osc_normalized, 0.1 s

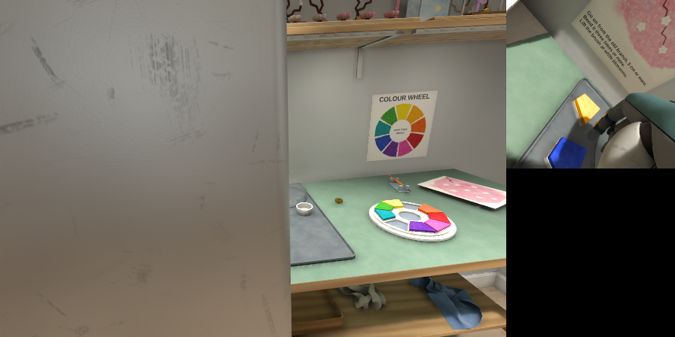R 555 -122 51, -1 -13 -99, 100 -8 0, 37, tips 15 11 124, 15 82 125, 7 44 74. Base. Camera -211 -99 406, 95 -8 -31, -10 -99 -6

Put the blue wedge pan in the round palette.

[0.013, 0.012, -0.038, 0.000, 0.000, 0.000, 0.23, 0.000, 0.000, 0.000, 0.000, 0.000, 0.000, 0.000, 0.000, 0.000, 0.000, 0.000, 0.000]
